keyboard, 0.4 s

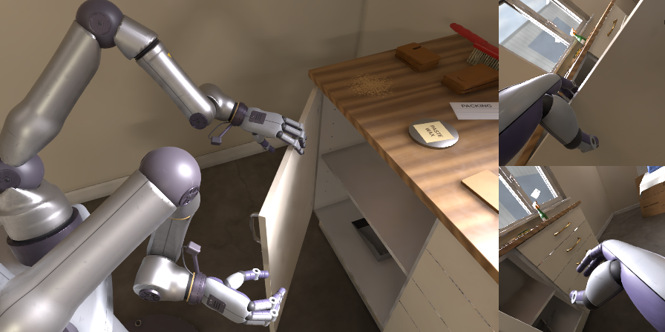R -10 724 358, 76 42 50, 55 1 -83, 40, tips 17 24 137, 25 80 138, 6 80 137, -14 81 134. L 49 644 717, 48 86 14, -81 38 44, 80, tips 17 -3 137, 27 -101 138, 6 -100 138, -16 -100 134. Camera 1479, -6 70 71, 100 8 0

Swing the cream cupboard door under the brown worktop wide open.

R> s1 L> a76 r2 w46 i7 e9 j2 x1 index 0 -2 0
